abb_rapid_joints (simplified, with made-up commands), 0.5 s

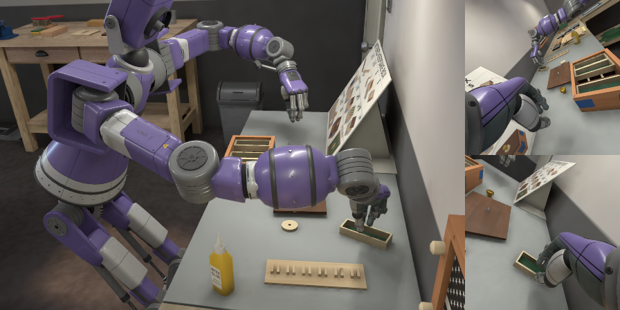R joints 103 32 -61 44 100 -72 -60, 669 -208 913, 2 5 -100, 43 90 5, 14, tips 15 32 124, 24 61 125, 7 61 125, -10 40 66. L joints 127 78 -101 110 119 -47 -40, 477 239 973, 8 -15 -99, -49 85 -17, 14, tips 15 -32 125, 24 -61 125, 7 -61 125, -10 -40 66. Torso joints 397. Base. Camera 587 -1032 1507, -21 86 -46, 98 21 -6
T_ROB_R: MoveAbsJ [102.8,31.5,-61.0,44.2,100.2,-72.2,-60.5], v10, fine, tool0;
T_ROB_R: g_MoveTo 13.8;
T_ROB_R: Set_thumb [15.0,32.3,124.2];
T_ROB_R: Set_index [24.2,60.7,125.2];
T_ROB_R: Set_middle [6.6,61.4,125.4];
T_ROB_R: Set_ring [-9.9,40.1,65.7];
T_ROB_L: MoveAbsJ [126.9,78.2,-101.2,110.4,118.7,-46.9,-40.3], v10, fine, tool0;
T_ROB_L: g_MoveTo 14.0;
T_ROB_L: Set_thumb [14.8,-32.5,124.6];
T_ROB_L: Set_index [24.3,-61.5,125.1];
T_ROB_L: Set_middle [6.9,-61.4,125.0];
T_ROB_L: Set_ring [-9.8,-40.1,66.1];
Set_torso [396.8];
Set_base [0.0,0.0,0.0];

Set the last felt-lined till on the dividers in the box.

T_ROB_R: MoveAbsJ [101.3,30.5,-63.9,41.7,102.7,-69.1,-63.4], v60, fine, tool0;
T_ROB_R: g_MoveTo 13.9;
T_ROB_R: Set_thumb [15.1,33.1,124.2];
T_ROB_R: Set_index [24.2,60.1,125.3];
T_ROB_R: Set_middle [6.6,61.5,125.3];
T_ROB_R: Set_ring [-9.9,40.1,65.8];
T_ROB_L: MoveAbsJ [126.9,78.2,-101.2,110.3,118.8,-46.8,-40.3], v10, fine, tool0;
T_ROB_L: Set_middle [6.8,-61.5,125.0];
T_ROB_L: Set_ring [-9.8,-40.1,66.2];
